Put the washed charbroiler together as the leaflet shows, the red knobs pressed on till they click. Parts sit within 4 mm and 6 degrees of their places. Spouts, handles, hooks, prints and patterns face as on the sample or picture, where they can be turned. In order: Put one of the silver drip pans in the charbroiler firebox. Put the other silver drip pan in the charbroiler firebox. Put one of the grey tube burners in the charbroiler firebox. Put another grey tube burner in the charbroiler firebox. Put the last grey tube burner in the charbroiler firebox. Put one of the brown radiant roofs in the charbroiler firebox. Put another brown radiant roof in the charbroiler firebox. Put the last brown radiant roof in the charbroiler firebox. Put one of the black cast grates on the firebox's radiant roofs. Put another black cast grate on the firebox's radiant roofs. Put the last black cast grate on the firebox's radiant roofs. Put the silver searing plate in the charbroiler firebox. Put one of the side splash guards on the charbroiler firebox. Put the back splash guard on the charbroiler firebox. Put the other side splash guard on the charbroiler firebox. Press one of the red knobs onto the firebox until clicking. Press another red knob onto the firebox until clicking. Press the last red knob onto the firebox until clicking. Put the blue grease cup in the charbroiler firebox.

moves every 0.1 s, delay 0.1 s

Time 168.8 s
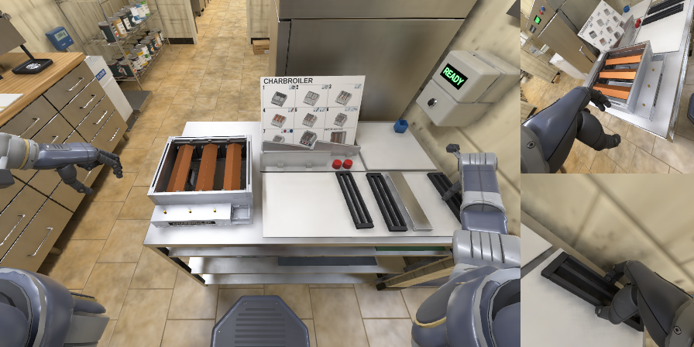C552 R678660342500600500600500503049t515515624i523580625m506580625r490540559l479540554e608602275 L400606323500600499435500424056t515489625i524418625m506418625r490460566l479461560e385604247 E500552

R496496499500499500500
R491490500500497500500r500501498l500501499
R479477502500492500500
R467461503500486500500
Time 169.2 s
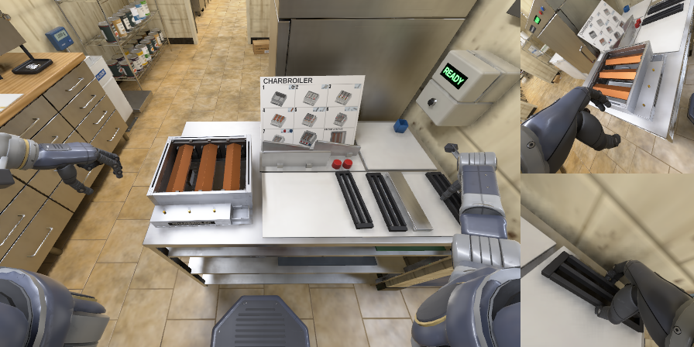C552 R675658342499600499600501507049t516515625i523580625m505579625r490541557l479540552e607604273 L400606323500600499435499424056t515489625i524418625m506418625r490460566l479461560e385604246 E500552

R454445504500481501500r499501499l500501499e502509480
R445436505499477502500e503503485
R439438506499475502500e503500492
R437446507499474502500e503498497
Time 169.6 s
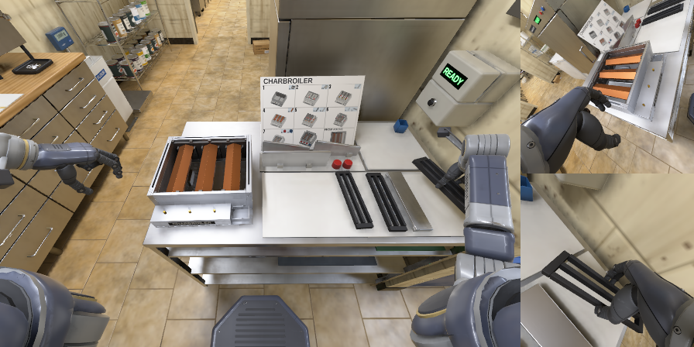C552 R655637345498600498593503536049t516515625i523579625m505579625r490542556l478542551e608609264 L400606323500600499435500424056t515489625i524418625m506418625r490460566l479461560e385604247 E500552

R436460507498473502500t503547482r500501500e501498501
R436475507498472502500e498501502
R435487507498473502500e495504503
R435493506498473501500e494505505
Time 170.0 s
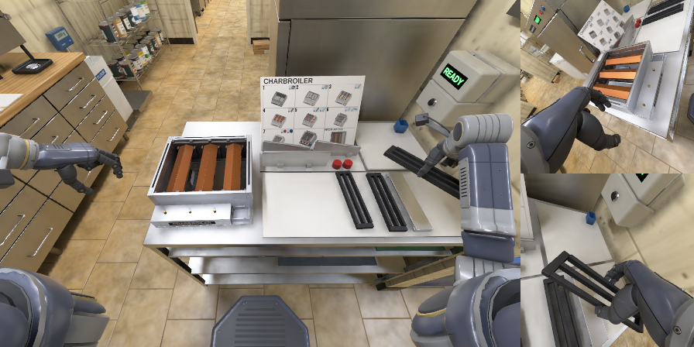C552 R627624347497600495572506569049t515515625i523579625m505579625r490543556l478542551e608610263 L400607323500600499435500424056t515489625i524418625m506418625r490460566l479461560e385604246 E500552

R435496506498473501500e493504507
R435497507498473502500e494502510
R435496507498473502500e494500514
R436497506498474501500e493499517
